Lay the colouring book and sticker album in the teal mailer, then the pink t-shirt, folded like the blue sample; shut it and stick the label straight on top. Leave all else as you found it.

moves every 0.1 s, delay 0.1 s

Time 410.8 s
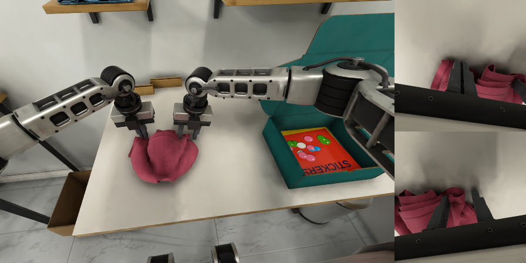C551 R493618339481598497597520512040e568548312 L456617338505600501599495513002e408561281 E492550

R499501500
R499500500500500500493
R499500500
R499500500500500500490
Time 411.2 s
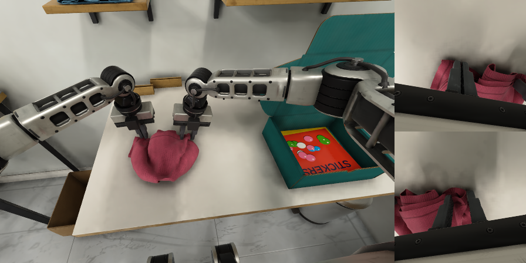C551 R493618339481598498597519513027e568548312 L456617338505600501599495513002e408561281 E492550

R499501499500500500490
R499501499500500500503
R499501500
R499502500500500500490
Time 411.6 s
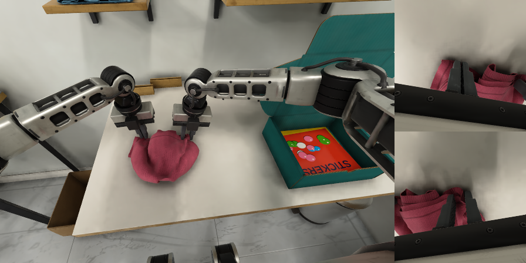C551 R492618338481598498597520512020e567548312 L456617338505600501599495513002e408561281 E492550

R499502500500500500490
hold
R499501500500500499497
R499502500500500499495
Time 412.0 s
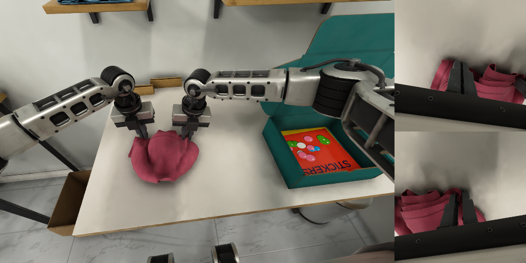C551 R492619339481598498597520513010e567549312 L456617338505600501599495513002e408561281 E492550

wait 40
R500502500
hold
hold
hold
hold
hold
hold
hold
hold
hold
hold
hold
hold
hold
hold
R501498500 L500496500
R501494499 L499492500
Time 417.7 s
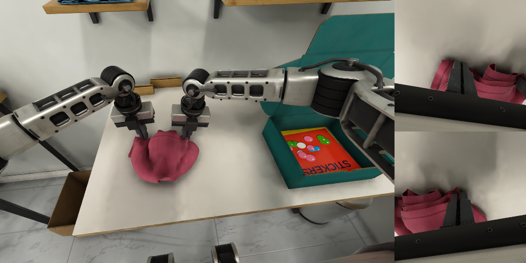C551 R491619339481598498597519513004e566548312 L456616338505600501599495513002e408561281 E492550

R501489499 L499487499500501499500
R502485499501501501500 L499484498501501499500
R503482498502501501500 L497482497502500499500
R504480498502500501500 L496481496502500498500
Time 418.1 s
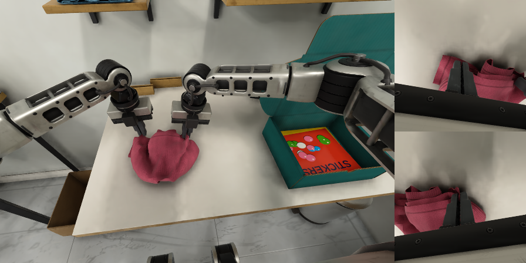C551 R492614338481598499597519512004e568546312 L456611338506600502599494512002e407559281 E492550

R505479497502500501500 L495481494502500497500
R507481495502500500500 L493482492503500497500
R508481495503500501500 L492483491503500497500
R509482494503500501500 L491484490502500497500
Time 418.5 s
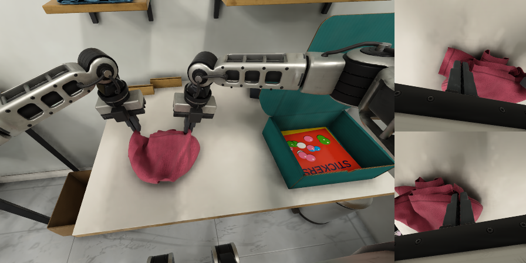C551 R494606336480598502597520513004e573542312 L454603335510599506599490512002e401556278 E492550

R509482494502500501500 L491485489502501497500
R509482494502500501500 L491485489503501497500
R509482494503500501500 L492484489503500497500
R509482494503499501500 L493484489503500497500
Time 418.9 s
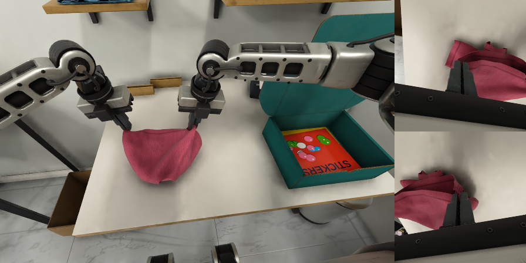C551 R498597334478597506597521513004e580538310 L450596330514598511598485511002e394554272 E492550

R508483493502499501500 L493483490503501498500
R507482493502500501500 L494483490503501498500
R508482492502500501500 L495483489503500498500
R508482492502500502500 L494483488503500498500
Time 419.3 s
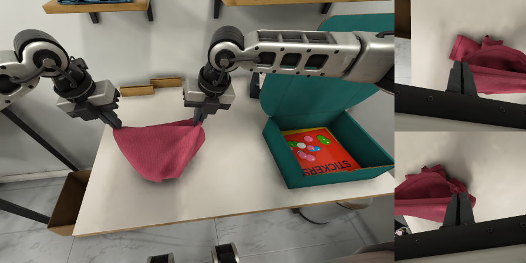C551 R502588330476596511596522515004e587533308 L446587325518597516598480509002e387551265 E492550

R508483492503500502500 L494483489503500498500
R508483492503500501500 L495484489502501498500
R507484493502500501500 L496485489502501498500
R507487494501499501500 L496487491502500498500
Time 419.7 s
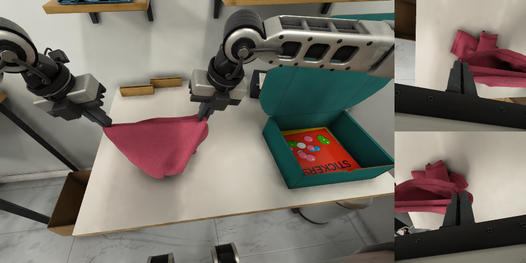C551 R505581327473595515596524516004e591531306 L444581320521596520597477508002e384549261 E492550

R506490495501499501500 L496490493502500499500
R504493496501500500500 L497493494
R503497498501500500490
R502499500 L498499500500500500500
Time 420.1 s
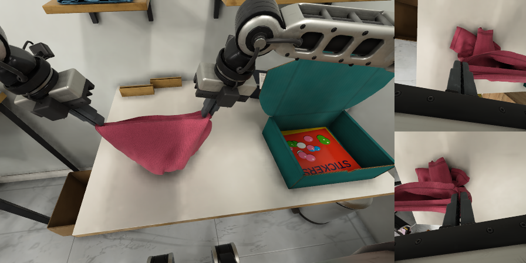C551 R507576325471594516595526517004e594529304 L444576317523595522597475506002e381547257 E492550

hold
hold
hold
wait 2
R501497500501500499500 L498497500501500501500
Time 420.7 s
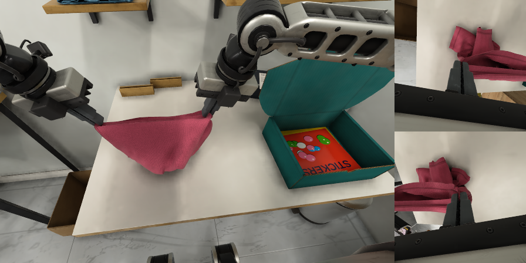C551 R507576325471594517595526517003e594529304 L444575317524594523596474506002e381547257 E492550

R501493501502500499500 L498493500502500501500
R501489501503500500500e500491499 L498490500503499501500
R502487501503500500500 L498487501504499501500
R502484501504499500500 L498483501505500501500
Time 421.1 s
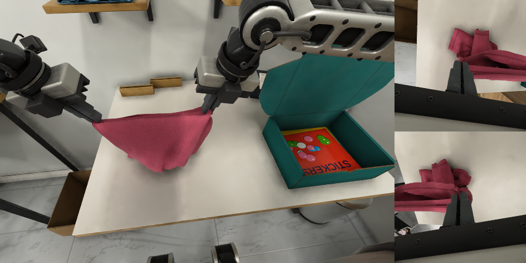C551 R507572325470593520595526518003e595527304 L444572317524593526596474506002e381546257 E492550

R501481502505499500500 L498481501505500501500
R501479502506500501500 L498479502505500501500
R501478502506500501500 L498477502506500501500
R501477502506500500500 L499477501507500501500
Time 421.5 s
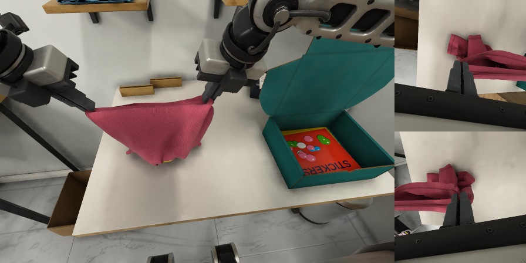C551 R507562325468590528594527521003e596523303 L444562317524591535597474503002e380543257 E492550

R501476502506499500500 L499476502507500501500
R500476502506499501500 L498476502507500501500
R501476502507500501500 L499476503507500501500e498490500
R501476503507500501500 L499476504507500500500
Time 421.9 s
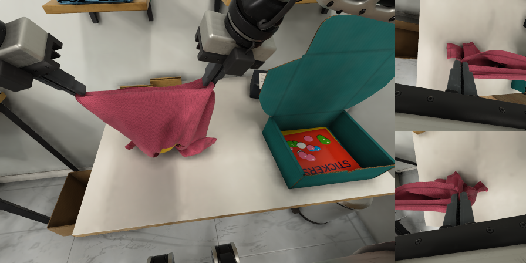C551 R507551326466587537593526524003e596518302 L444551318523586545597474500002e380539257 E492550

R501476505507499501500e502488496 L498476505507501500500
R500477507506499501500 L498476506507501500500
R500477508506499501500 L498477508506500501500
R500477509507499501500 L498478509506500501500
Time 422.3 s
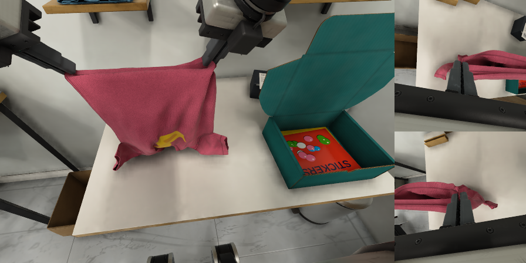C551 R507543328464583543593526527003e596515301 L444542320524582552596474496002e380536257 E492550

R500477510507499501500 L498477510507501500500
R500478511507500502500 L497477511507501500500
R500478513507500502500 L497478512507500500500
R500478514507499501500 L498478513508500501500
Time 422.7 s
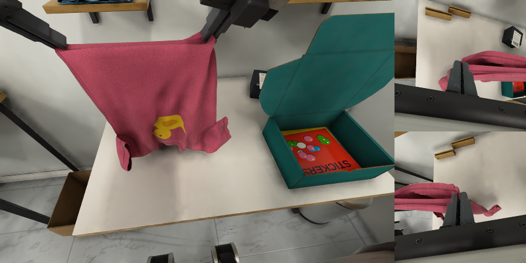C551 R506533332461576552592526531003e596512300 L443533324525576559596474492002e381534260 E492550

R499479514507499501500 L498479514508500501500
R499479515508500501500 L497480515508500500500
R499480516508500501500 L497480517508500501500
R499482518507500501500 L497481518507500501500
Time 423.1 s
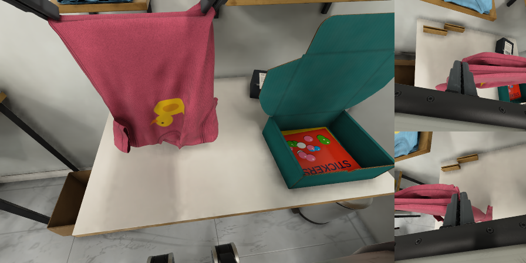C551 R506523338459569559591524534003e596510300 L443523330526569568596475489002e382532262 E492550

R499484520507500501500 L497484519507500501500
R499485521507500500500 L496485520507500501500
R499486521507500500500e498496500 L496486521506499502500
R499488520507500500500 L497488520506499502500
